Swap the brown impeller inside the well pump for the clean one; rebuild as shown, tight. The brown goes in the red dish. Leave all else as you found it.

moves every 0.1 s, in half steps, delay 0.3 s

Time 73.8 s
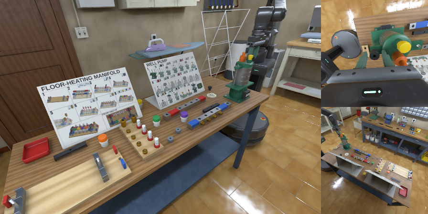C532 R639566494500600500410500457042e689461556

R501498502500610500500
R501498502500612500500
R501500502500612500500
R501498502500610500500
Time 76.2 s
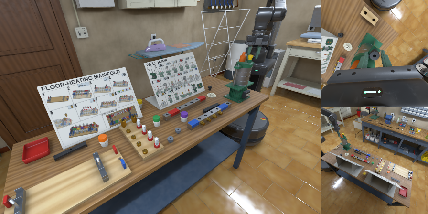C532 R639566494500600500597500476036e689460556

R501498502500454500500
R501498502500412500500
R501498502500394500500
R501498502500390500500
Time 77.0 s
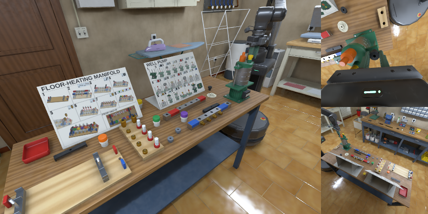C532 R639566494500600500592500540027e689460557

R501498502500388500500
R501498502500390500500
R501498502500390500500
R501498502500388500500
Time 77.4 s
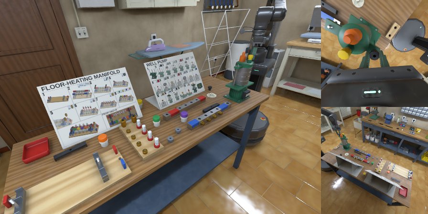C532 R639566494500600500522500597027e689460557

R501498504500388500500
R501498504500390500500
R501498504500390500500
R501498504500390500500
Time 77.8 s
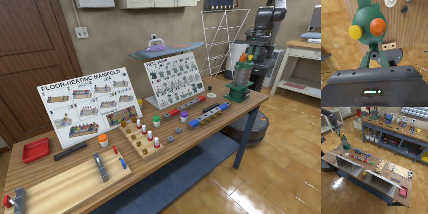C532 R639566494500600500443500582027e689460557

R501498502500390500500
R501498502500388500500
R501498502500388500500
R501498502500390500500
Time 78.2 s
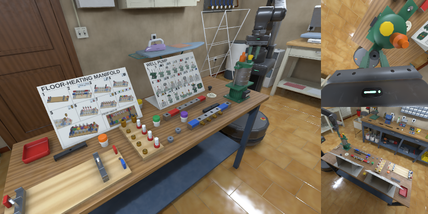C532 R639566494500600500403500523027e689460557

R501498504500390500500
R501498504500388500500
R501498502500388500500
R501498502500390500500
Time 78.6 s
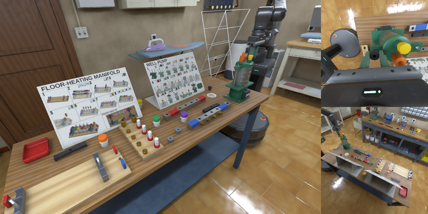C532 R639565494500600500424500435027e689460557

R501498502500390500500
R501498502500390500500
R501498502500390500500
R501498502500396500500
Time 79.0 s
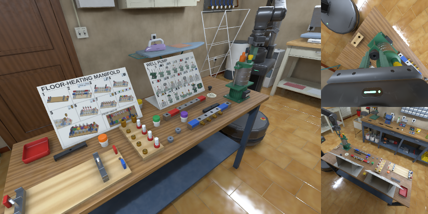C532 R639565494500600500487500401027e689460557

R501498502500434500500
hold
hold
hold
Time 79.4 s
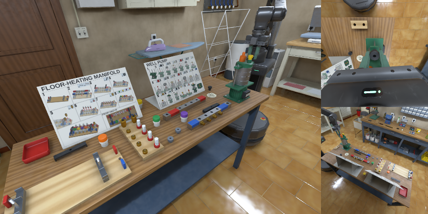C532 R639565494500600500564500423027e689460556

R501498502500500500516
hold
hold
hold
hold
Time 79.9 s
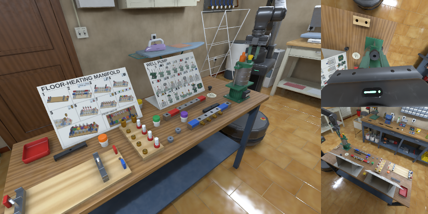C532 R639565494500600500577500437027e689460557

hold
R501498504500524500500
R501498504500568500500
R501498504500600500500
R501498502500610500500
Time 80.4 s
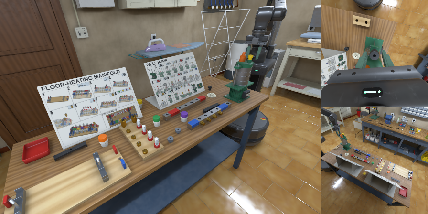C532 R639565493500600500576500435043e689461556

R501498502500612500500
R501500502500610500500
R501500504501610502500
R501498504501610502500
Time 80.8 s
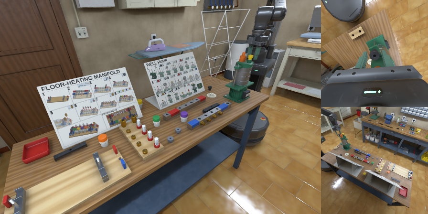C532 R639565494500600500523500403043e689460557

R503498501500610500500
R501498502500612500500
R501498502500612500500
R501498502500610500500
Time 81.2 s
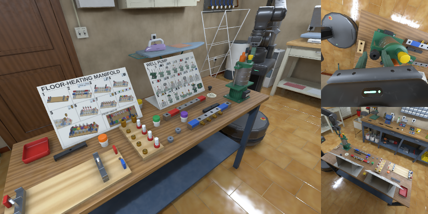C532 R639565494500600500436500424043e689460557

R501498502500610500500
R501498502500610500500
R501498504498610501500
R501498504498610501500
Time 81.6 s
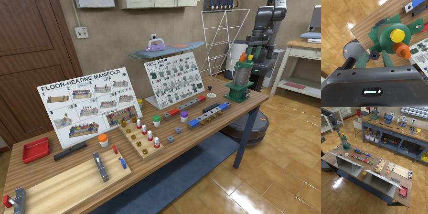C532 R639565494500600500401500486043e689460556

R501498502500612500500
R500500500500612500500
R501500502500610500500
R501498504500610500500
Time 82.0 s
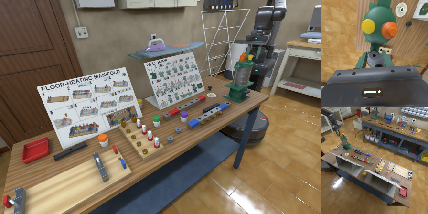C532 R639565494500600500430500572043e689460557

R501498502500610500500
R501498502500610500500
R501498502498610501500
R501498504498612501500
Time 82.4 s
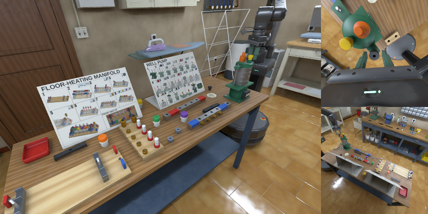C532 R639565494500600500507500600043e689460557

R501498504500612500500
R501498502500610500500
R501498502500610500500
R503498501500610500500
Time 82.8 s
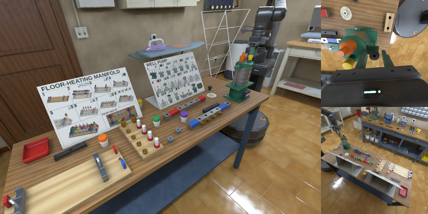C532 R639565494500600500579500562043e689460557

R501498502500586500500
R501500502500542500500
hold
hold
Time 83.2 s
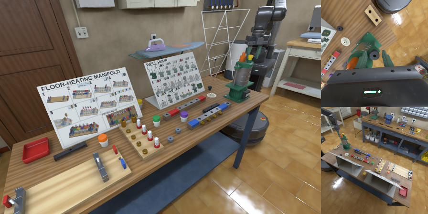C532 R639565494500600500600500494043e689460557

R501498504498498501460
R501498504498500501460
R501498502500500500460
R501498502500500500470
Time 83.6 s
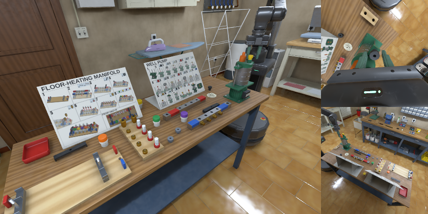C532 R639565493500600500597500476043e689461556

hold
hold
R501498502500474500500
R501498502500430500500
R501498502500400500500
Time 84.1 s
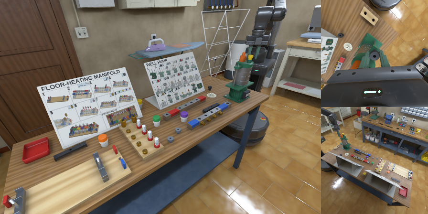C532 R639565494500600500597500476029e689460557

R501498502500392500500
R501498502500390500500
R503498501500388500500
R503498501500388500500
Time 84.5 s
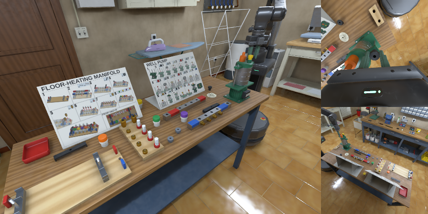C532 R639565494500600500598500520029e689460557

R503498501500390500500
R503498501500390500500
R503498501500390500500
R503498503500390500500
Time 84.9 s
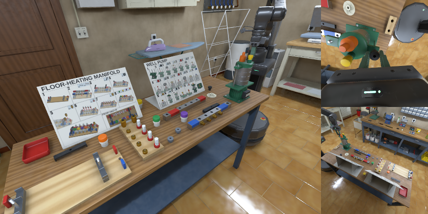C532 R639565494500600500551500586029e689460557

R503498503500388500500
R503498503500388500500
R503498503500390500500
R503498503500390500500
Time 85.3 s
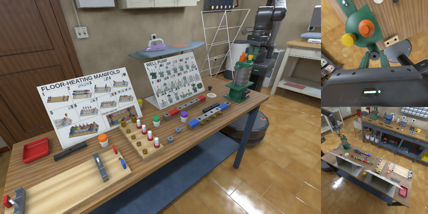C532 R639565494500600500481500598029e689460557

R501498504500388500500
R501498504500388500500
R501498504500390500500
R501498504500390500500
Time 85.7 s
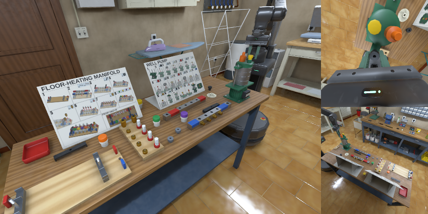C532 R639565493500600500415500552029e689460557

R501498504500390500500
R501498504500390500500
R499498504500388500500
R499498504500388500500
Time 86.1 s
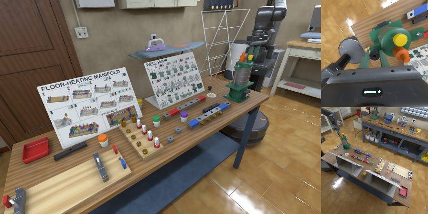C532 R639565493500600500404500471029e689460557

R499498504500390500500
R499498503500390500500
R499498503500390500500
R499498503500390500500
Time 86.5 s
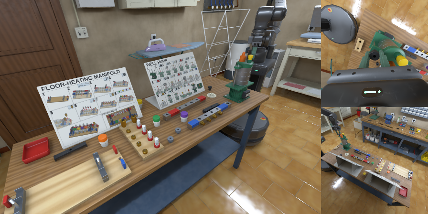C532 R639565493500600500467500406029e689460557

R499498503500388500500
R499498503500414500500
R501498502500458500500
hold
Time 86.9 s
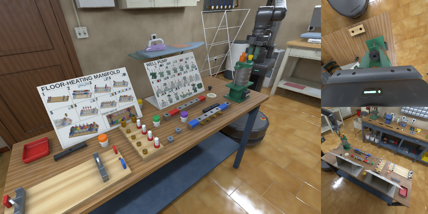C532 R639565494500600500537500407029e689460557

hold
R501498502500500500514
hold
hold
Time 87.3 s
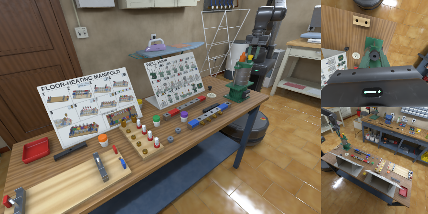C532 R639565494500600500577500437029e689460557

hold
R501498502500508500500
R501498502500546500500
R501498502500588500500
R501500504500606500500
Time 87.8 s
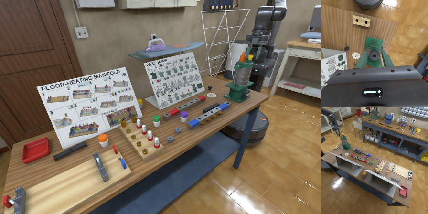C532 R639565494500600500578500437043e689460557

R501500504500610500500
R501498502500610500500
R501498502500610500500
R501498502500610500500
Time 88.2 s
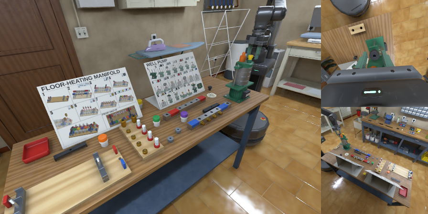C532 R639565493500600500543500410043e689460557

R501498502500610500500
R501498502500610500500
R501498504500610500500
R501498504500610500500
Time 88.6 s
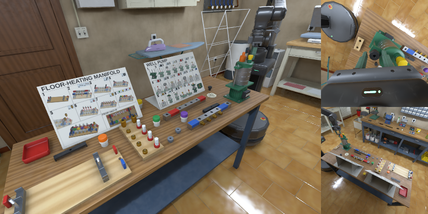C532 R639565494500600500453500412043e689460557

R501498502500608500500
R501498502500608500500
R501500502500610500500
R501498502500610500500
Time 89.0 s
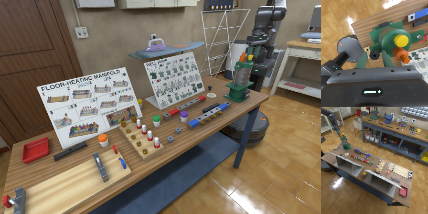C532 R639565494500600500403500475043e689460557

R501498502500610500500
R501498502500610500500
R503500503500610500500
R503498503500610500500
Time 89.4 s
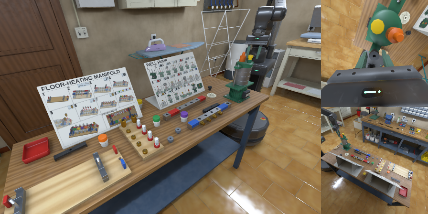C532 R639565494500600500416500554043e689460557

R501498502498610501500
R499498503498610501500
R501498504500610500500
R501498502500610500500
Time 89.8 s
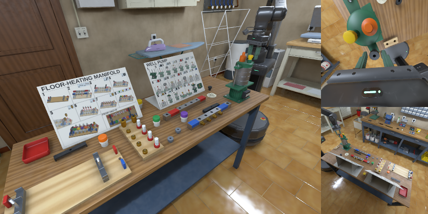C532 R639565494500600500473500596043e689460557

R501498502500610500500
R501498502498610501500
R501498502498610501500
R501498504500608500500
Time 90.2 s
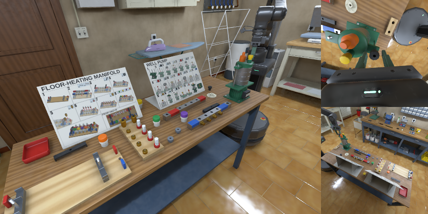C532 R639565494500600500561500579043e689460557

R501500502500602500500
R501500502500564500500
R501498502500522500500
hold
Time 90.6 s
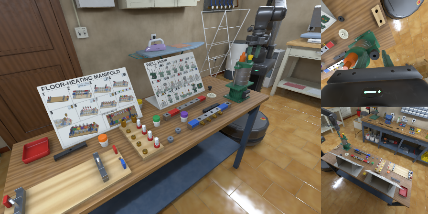C532 R639565494500600500600500509043e689460557

R501498504500500500460
R501498504500500500460
R501498504500500500460
R501498502498500501472
